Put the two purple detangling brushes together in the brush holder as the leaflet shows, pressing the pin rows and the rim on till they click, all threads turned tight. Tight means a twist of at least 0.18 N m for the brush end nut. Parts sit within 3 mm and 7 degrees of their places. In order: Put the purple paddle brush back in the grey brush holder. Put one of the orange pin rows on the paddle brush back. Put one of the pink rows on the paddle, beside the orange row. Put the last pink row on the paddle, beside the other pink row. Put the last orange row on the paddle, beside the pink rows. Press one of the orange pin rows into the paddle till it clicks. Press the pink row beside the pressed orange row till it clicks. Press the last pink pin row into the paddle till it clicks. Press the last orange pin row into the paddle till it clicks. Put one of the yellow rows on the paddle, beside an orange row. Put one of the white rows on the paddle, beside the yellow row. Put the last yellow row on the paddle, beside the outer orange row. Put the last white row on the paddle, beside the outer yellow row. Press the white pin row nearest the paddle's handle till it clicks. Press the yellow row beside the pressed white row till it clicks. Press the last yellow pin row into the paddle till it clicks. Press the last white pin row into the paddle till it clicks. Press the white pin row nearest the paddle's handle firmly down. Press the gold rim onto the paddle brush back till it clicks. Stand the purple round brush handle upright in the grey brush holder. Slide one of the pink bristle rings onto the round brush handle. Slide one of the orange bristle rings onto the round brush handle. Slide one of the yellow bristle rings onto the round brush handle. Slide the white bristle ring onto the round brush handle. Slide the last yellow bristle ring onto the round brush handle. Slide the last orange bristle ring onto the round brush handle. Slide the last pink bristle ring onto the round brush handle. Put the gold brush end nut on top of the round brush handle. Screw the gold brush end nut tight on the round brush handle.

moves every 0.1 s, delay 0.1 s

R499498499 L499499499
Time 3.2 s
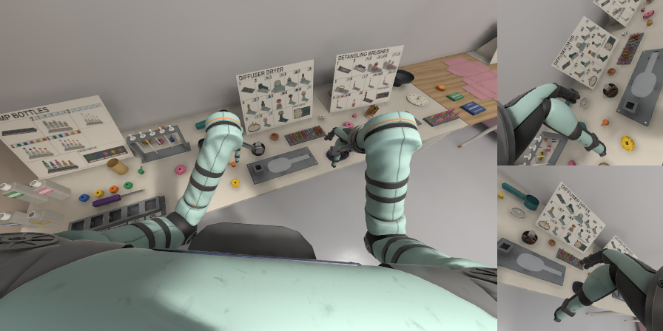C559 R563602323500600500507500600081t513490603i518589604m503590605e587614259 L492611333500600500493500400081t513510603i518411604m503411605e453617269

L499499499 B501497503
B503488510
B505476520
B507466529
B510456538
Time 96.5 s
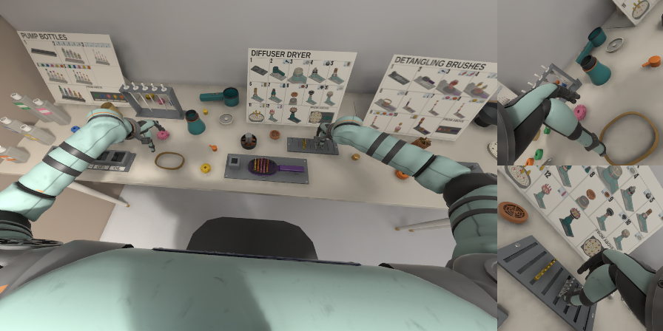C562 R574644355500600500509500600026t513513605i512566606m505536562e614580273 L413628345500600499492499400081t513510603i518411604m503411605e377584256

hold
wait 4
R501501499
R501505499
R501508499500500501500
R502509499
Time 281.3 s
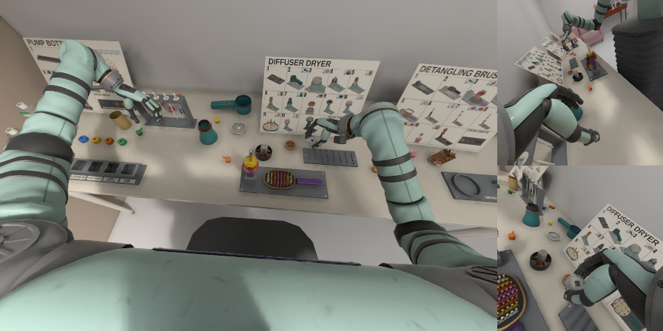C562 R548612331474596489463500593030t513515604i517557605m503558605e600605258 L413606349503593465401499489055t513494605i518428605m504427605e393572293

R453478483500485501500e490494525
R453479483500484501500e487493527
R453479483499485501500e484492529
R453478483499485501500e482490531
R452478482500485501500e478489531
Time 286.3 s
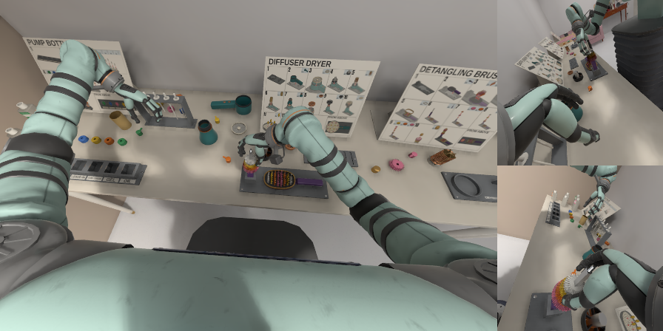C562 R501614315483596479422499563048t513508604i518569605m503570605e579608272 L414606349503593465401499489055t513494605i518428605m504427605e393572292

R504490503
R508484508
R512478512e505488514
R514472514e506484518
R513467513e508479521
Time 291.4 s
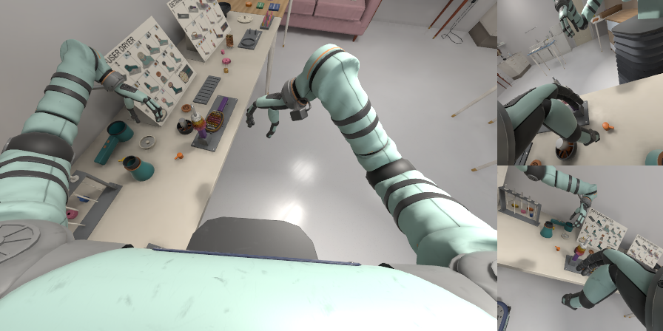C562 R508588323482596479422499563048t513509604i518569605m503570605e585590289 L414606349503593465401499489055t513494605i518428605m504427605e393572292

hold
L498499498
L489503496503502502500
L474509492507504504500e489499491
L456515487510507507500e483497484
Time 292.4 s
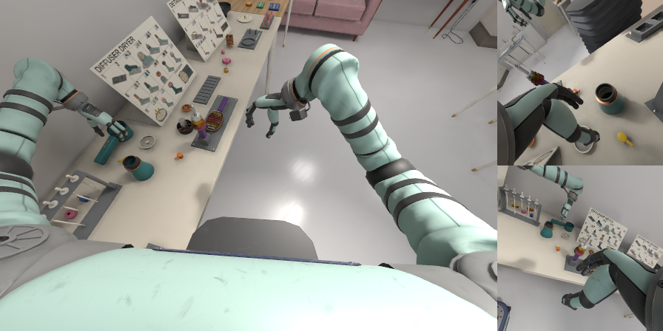C562 R507588323483596479422499563048t513509604i518569605m503570605e585590289 L375617337477597490403478513055t513494605i518428605m504427605e380568278

L420490459502529519500e482481472
L430485462499528518500e485479475
L443481467496524515500e489480481
L459482474495519511500e493484486
L474486483496513507500
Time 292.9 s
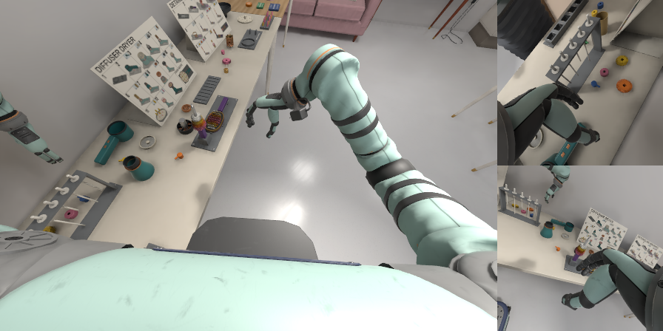C562 R508588323483596479422499563048t513509604i518569605m503570605e585590289 L330611317448584514435451558055t513494605i518428605m504427605e370555261

L488492491498506504500
hold
hold
hold
hold
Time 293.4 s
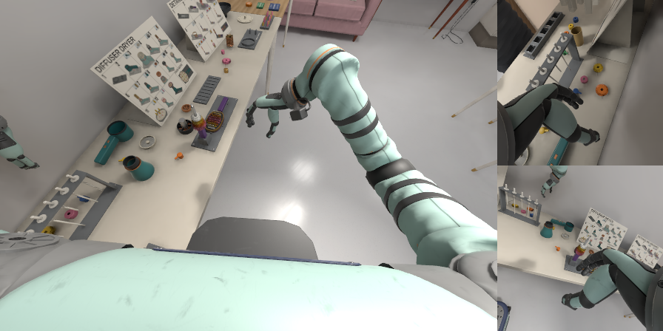C562 R508588323483596479422499563048t513509604i518569605m503570605e585590289 L325609314445582516443449564055t513494605i518428605m504427605e369554260

hold
L502497498
hold
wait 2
L500502493499502500500t500503500i500497500m500497500
L500507486497505499500
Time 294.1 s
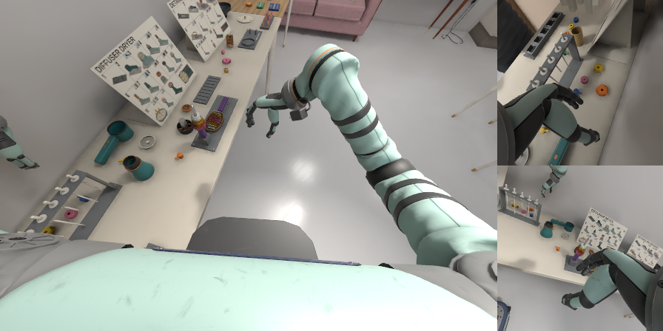C562 R508588323483596479422499563048t513509604i518569605m503570605e585590289 L325609313445582516443450565055t513494605i518428605m504427605e369554260

L498514476495507497500
L497520468493509496500
L497523463492511496500
L497525461492511496500
L496525461491511496500
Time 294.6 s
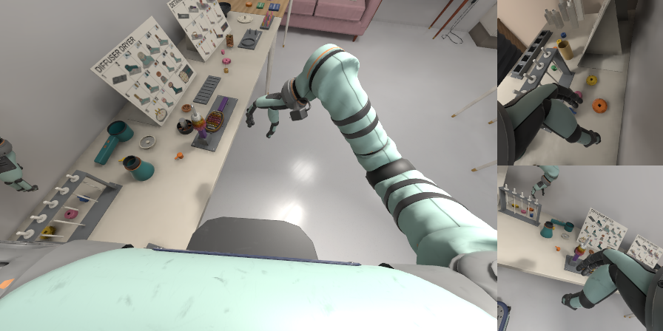C562 R508588323483596479422499563048t513509604i518569605m503570605e585590289 L324620298453587514452461579060t513497605i518425605m504424605e367555251

L496524461491511496500
L497525462491511495500
L499524463491511495500
L503521467491510494500
L508517472491508493500
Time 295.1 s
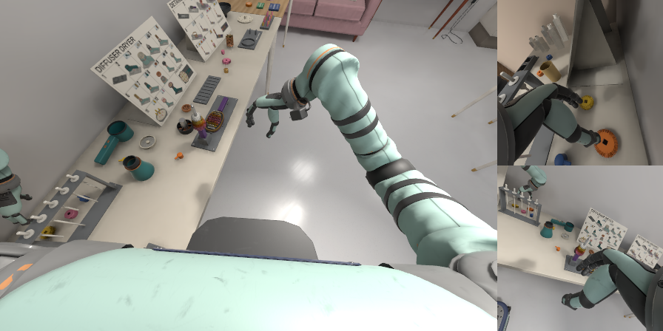C562 R508588323483596479422499563048t513509604i518569605m503570605e585590289 L322635277464593508468480593060t513497605i518425605m504424605e367558242

L514513479491506491500
L517509485491504491500
L514506490493503493500
L510503493495502495500
L506500496
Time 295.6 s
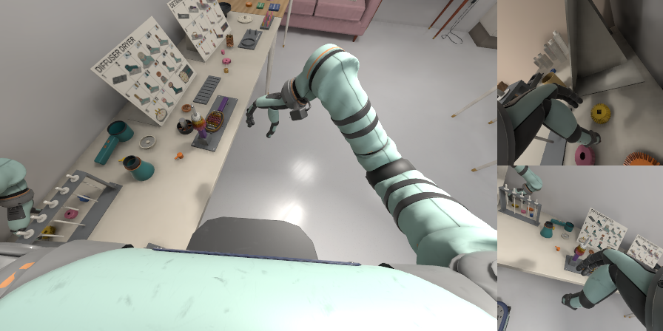C562 R508588323483596479422499563048t513509604i518569605m503570605e585590289 L329642268478598496476498597060t513497605i518425605m504424605e367562240

hold
hold
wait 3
L497503496
L492508493
L489513491
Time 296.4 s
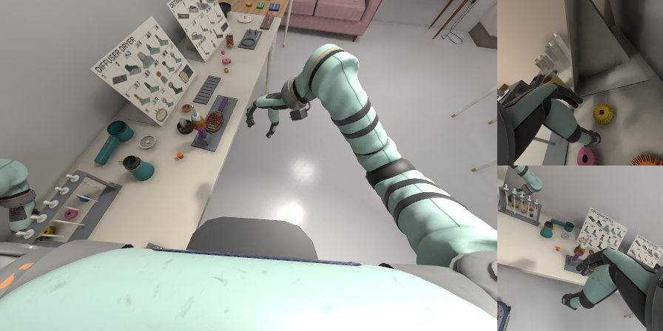C562 R508588323483596479422499563048t513509604i518569605m503570605e585590289 L329643267480598495476500597060t513497605i518425605m504424605e367563240

L488516491500500500500
L491516493
L495513496
L498508498
L500504498
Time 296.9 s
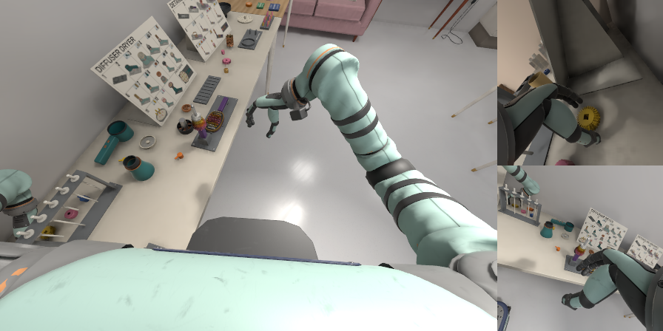C562 R508588323483596479422499563048t513509604i518569605m503570605e585590289 L324652264480598495475500597060t513497605i518425605m504424605e370572243

hold
hold
L500499499500500500500
hold
hold
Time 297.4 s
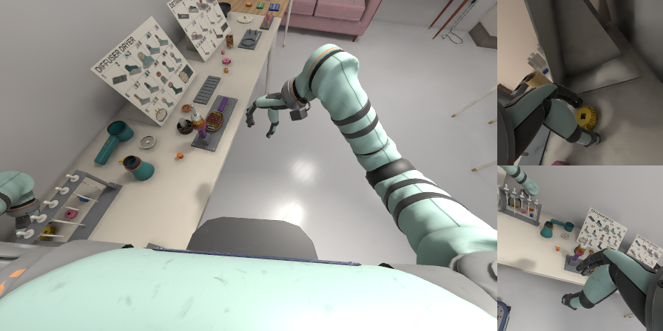C562 R508588323483596479422499563048t513509604i518569605m503570605e585590289 L323653264480598495476500597060t513497605i518425605m504425605e370574244

Lt500498500i500503500m500503501
Lt500496500i500505500m500505500
Lt500496500i500505500
Lt500496500i500505500m500505500
Lt500496500i500505500m500505500
L501499500t500496500i500505500
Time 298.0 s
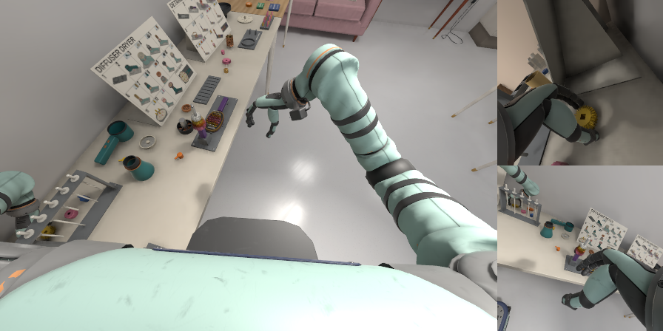C562 R508588323483596479422499563048t513509604i518569605m503570605e585590289 L323653264480598494476501597051t513493605i518431605m504428605e370574244

Lt500496500i500505500m500505500
Lt500496500i500505500m500505500
Lt500496500i500505500
Lt500500499i500502500m500505500
Lt500501500i500499500
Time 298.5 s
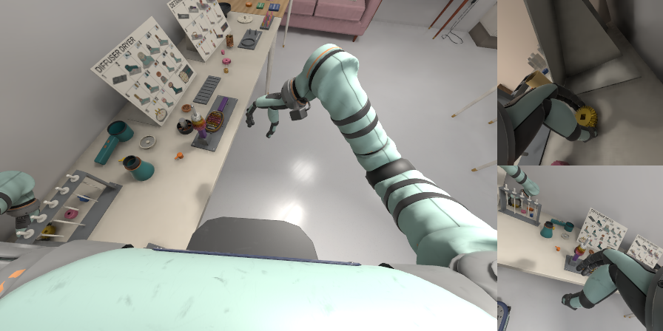C562 R508588323483596479422499563048t513509604i518569605m503570605e585590289 L323653264480598494476501597041t513489605i518437605m504433605e370574244

Li500499500m500504501
Lm500504500
Lm500504500
Lm500505500
Lt500496500i500502500m500501500
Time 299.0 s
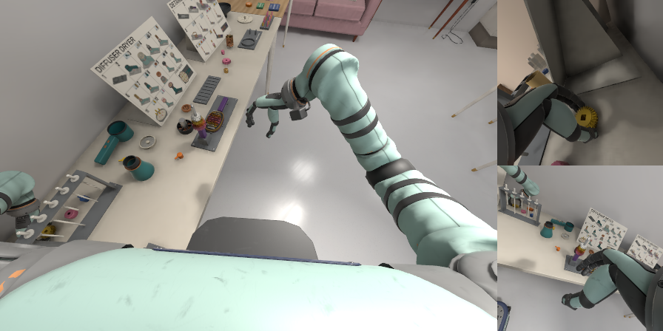C562 R508588323483596479422499563048t513509604i518569605m503570605e585590289 L323653264480598494476501597041t513490605i518436605m504437605e370574244

Lt501487499i500507499m500503500
Lt501480497i500512498m500505499
Lt501479496i500513497m500507498
Lt501478496i499514497m500509498
Lm500510498
hold
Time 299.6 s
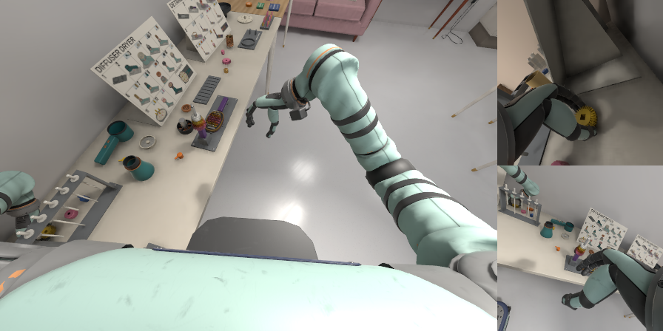C562 R508588323483596479422499563048t513509604i518569605m503570605e585590289 L323653264480598494476501597036t513487605i518439605m504438605e370574244

Lt501479495
R502499499
R508501499 L501493500
R515504499 L501486502
R527507498 L503477509503498501500
R538510497e523509479 L506470518506495503500
